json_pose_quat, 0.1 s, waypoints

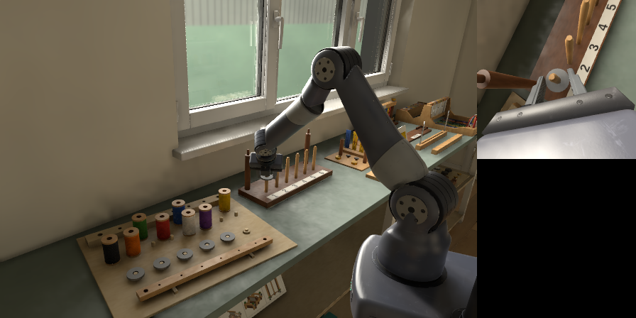R 536 -327 101, 16 -60 -79, -96 -26 1, 45. Base. Camera 160 793 649, 37 -85 -38, -91 -40 1
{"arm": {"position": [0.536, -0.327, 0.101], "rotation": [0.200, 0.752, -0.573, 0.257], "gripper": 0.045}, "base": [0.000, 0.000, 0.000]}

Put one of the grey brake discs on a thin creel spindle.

{"arm": {"position": [0.537, -0.327, 0.055], "rotation": [0.198, 0.752, -0.573, 0.259], "gripper": 0.035}}
